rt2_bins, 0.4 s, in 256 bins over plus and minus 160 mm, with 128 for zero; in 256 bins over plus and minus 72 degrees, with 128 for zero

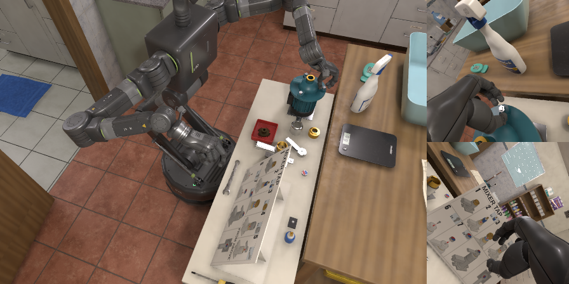R 386 -392 1072, 43 -20 -88, 86 41 32, 35, tips 15 22 125, 24 72 126, 6 72 125, -10 40 66, -21 39 60. L 562 229 977, 0 -1 -100, -66 -75 0, 20, tips 15 -29 124, 23 -64 125, 6 -65 125, -10 -41 64, -22 -40 59. Base. Camera 708 -831 1976, -33 46 -82, 85 53 -4

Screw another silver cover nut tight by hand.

0 128 128 128 128 128 128 160 128 128 128 128 128 128 128 128 128 128 128 128 128 128 128 128 128 126 129 128 218 203 128 128 128 128 129 128 128 128 128 128 129 128 129 128 129 128 128 128
